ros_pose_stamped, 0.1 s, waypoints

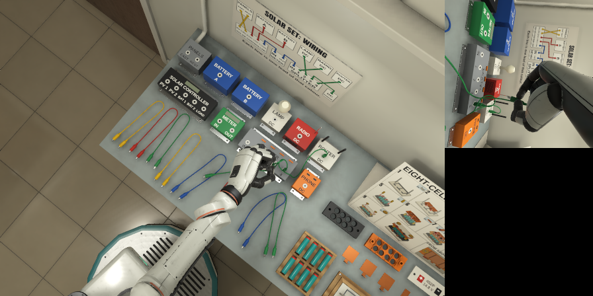R 726 31 177, 69 -50 -52, 63 77 9, 0, tips 24 53 155, 26 77 157, 9 64 89, -14 61 80, -31 59 72. Base. Camera 496 43 1404, 12 11 -99, 71 -70 1
pose: {position: {x: 0.7263, y: 0.0310, z: 0.1767}, orientation: {x: 0.312, y: 0.815, z: -0.124, w: 0.471}}
gripper: {position: 0.0000}
thumb: {thumb_x: 0.0243, thumb_y: 0.0527, thumb_z: 0.1550}
index: {index_x: 0.0261, index_y: 0.0771, index_z: 0.1569}
middle: {middle_x: 0.0089, middle_y: 0.0636, middle_z: 0.0889}
ring: {ring_x: -0.0143, ring_y: 0.0611, ring_z: 0.0795}
little: {little_x: -0.0312, little_y: 0.0592, little_z: 0.0722}
base: {forward: 0.0000, left: 0.0000, turn_left: 0.000}

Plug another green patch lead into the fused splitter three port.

pose: {position: {x: 0.7415, y: 0.0181, z: 0.1569}, orientation: {x: 0.305, y: 0.799, z: -0.143, w: 0.497}}
gripper: {position: 0.0005}
thumb: {thumb_x: 0.0253, thumb_y: 0.0628, thumb_z: 0.1495}
index: {index_x: 0.0281, index_y: 0.0665, index_z: 0.1508}
middle: {middle_x: 0.0088, middle_y: 0.0636, middle_z: 0.0892}
ring: {ring_x: -0.0147, ring_y: 0.0613, ring_z: 0.0794}
little: {little_x: -0.0302, little_y: 0.0586, little_z: 0.0738}
base: {forward: 0.0001, left: -0.0005, turn_left: 0.000}
